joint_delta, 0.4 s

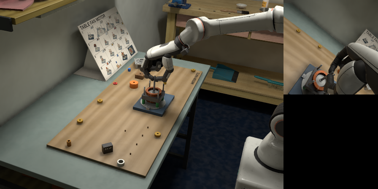R joints 10 -7 116 6 36 -31, 602 -44 134, 8 -1 -100, 100 4 8, 0, tips 26 54 154, 27 77 157, 9 64 89, -15 60 79, -31 59 73. Torso joints 335. Base. Camera 213 1103 766, 31 -81 -50, -92 -38 4

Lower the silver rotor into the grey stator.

R501501505506493497500t501496500i500503499m500500500r500500500l501500500 B500500500
